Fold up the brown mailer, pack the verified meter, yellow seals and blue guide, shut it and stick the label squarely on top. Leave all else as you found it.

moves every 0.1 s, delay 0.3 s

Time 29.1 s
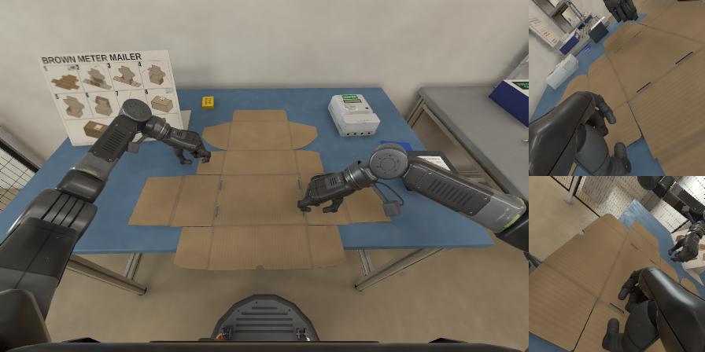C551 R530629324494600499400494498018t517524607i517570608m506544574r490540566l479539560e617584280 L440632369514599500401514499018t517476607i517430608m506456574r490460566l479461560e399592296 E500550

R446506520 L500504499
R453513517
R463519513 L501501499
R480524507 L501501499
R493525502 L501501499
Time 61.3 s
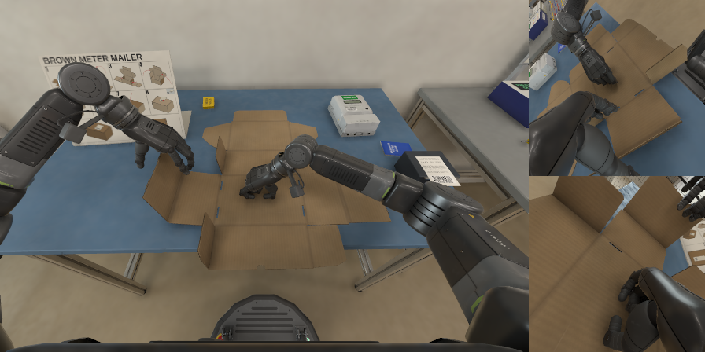C551 R493640340498600501400498498012t517527603i518566605m506543573r490541565l479540558e584594304 L433602339483598500402483498096t515512623i521399626m504396625r487397622l471399604e378579284 E500550

hold
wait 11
R504501499 L516486501499500493500t500488502i500503500m500506500r500506500l500504502
R505489499 L531475500499500487500t500483502i500508500m500512500r500511500l501508504
R511477503499500500500e509487504 L545478500500500486500t500483501i500508499m500513500r500512500l500508504
R518468509500500502500i500501501m500500501r500500501l500500501 L551492499500500490500t500488500m500512500r500512500
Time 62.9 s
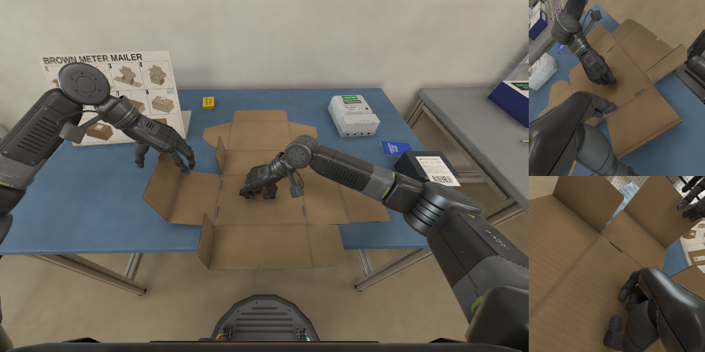C551 R493640340498600501400498498012t517527603i518566605m506543573r490541565l479540558e584594304 L433602339483598500402483498096t515512623i521399626m504393625r488393622l472396602e378579284 E500550

R531472516500500504500t500499500i500501500 L554507498t500489500i500506499m500512500r500512500l500506503
R539478522500500506500m500500501 L554516498500500498500t500487500i500511500m500512500r500512500l501509503
R546485526500500507500 L553523499t500486500i500513500m500512500r500512500l501514502
R546487527500500507500 L552524500t500489500i500512500m500512500r500512500l500514501
R546491526500500506500 L549526500t500492500i500512500m500512500r500512500l500511500
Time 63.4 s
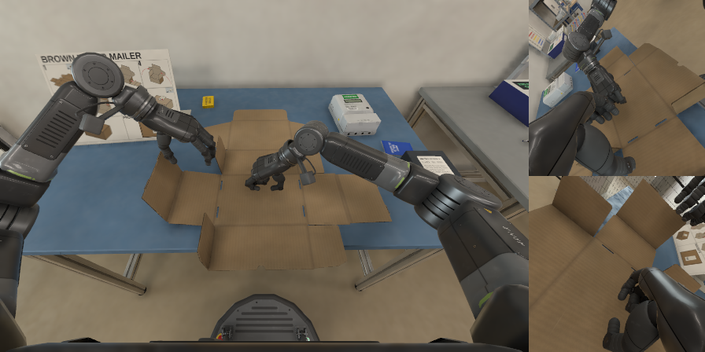C551 R499630342497600500400497498017t517525606i517570608m506543574r490541566l479539559e589588303 L454596339499600499400499498067t515491624i521409625m504411625r488410622l472405607e385582290 E500550

R546495526500500504500 L546529499t500499500i500511500m500507500r500505500l500510500
R546502526500500502500 L543534498t500498500i500505500m500505500r500505500l500504500
R545506525e503494501 L540538499m500501500r500503500l500505500
R545509525e500493503 L534540499t501488497i500505499m500503499
R543510525500500500500 L528539499t500499500i500501500m500501500
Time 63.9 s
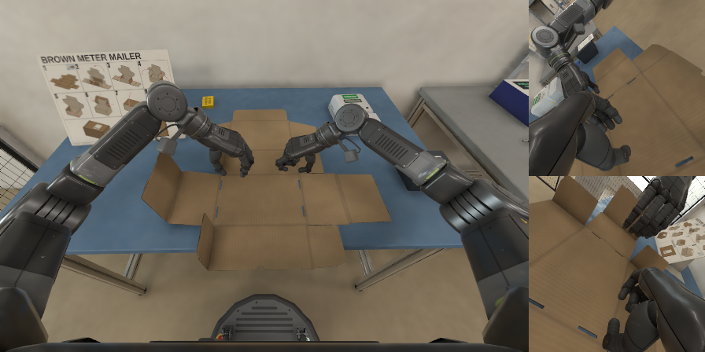C551 R521625356487599500401487498018t517524606i517570608m506543574r490541566l479540559e597587299 L478609339500600499400500498033t515476625i521428625m504429625r488428622l473424609e398589298 E500550

R537515521 L517537499t501491498i500506499m500503500
R528520515 L508534499t499505501i500499500m500500501
R515521508 L501526499
R505519502 L499517499i500497501
R499515499 L499512499
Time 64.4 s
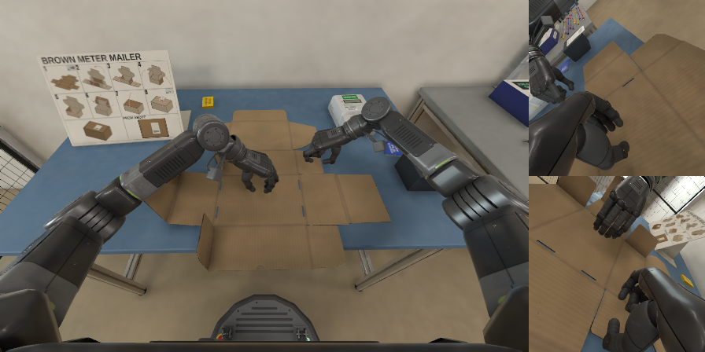C551 R541630368485599500401485498018t517524606i517570608m506543574r490541566l479540559e597585300 L493628339500600499400500498024t515471624i521433625m504432625r488431622l473429609e409599298 E500550

R499510499 L499513498
L499514499
R500502501 L498514499
Lt500500501
Li500497501m501498500
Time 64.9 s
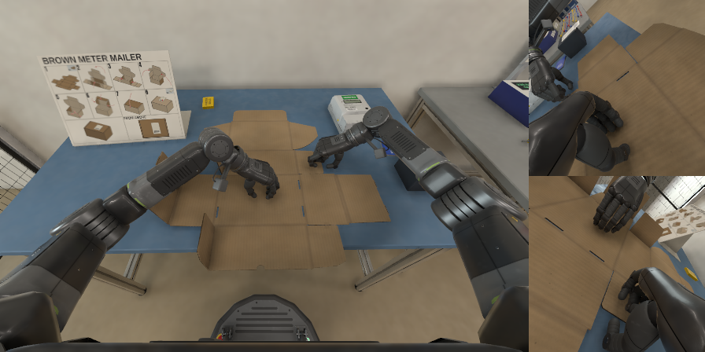C551 R546639371486599500401486498018t517524606i517570608m506543574r490541566l479540559e594588301 L494635340501600500400501498027t515474624i521433625m504432625r488431622l473429609e410602297 E500550

hold
Lt500500501i500496501
hold
R500500502 Lm499501500
Li501496501
Li501495501
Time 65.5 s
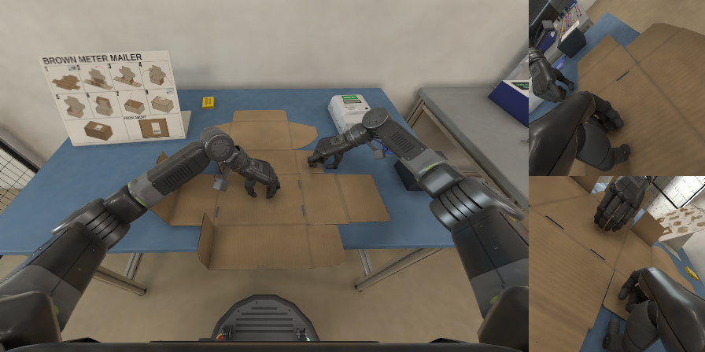C551 R546639371486599500401486498018t517524606i517570608m506543574r490541566l479540559e593588302 L494635340500600500400500498028t515475624i521433625m505431625r488431622l473429609e410602298 E500550

Rt500500501
Li500495501
hold
R498500501t500499500 Li500495501
R495500501 Lt499501501i500494501
R492500501
R490500500
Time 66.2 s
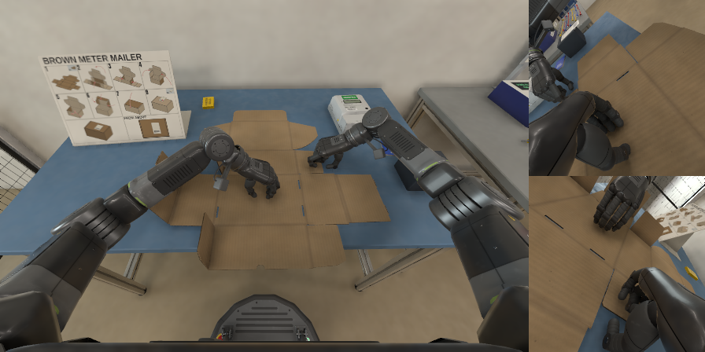C551 R546639371486599500401486498018t517524607i517570608m506543574r490541566l479540559e593588302 L494635340500600500400500498027t515474624i521433625m504432625r488431622l473429609e410601298 E500550

R490500500
R491500500t500501500 Lt499502501i500494501
R492499501
R493497500
R493492500 Lt499502500
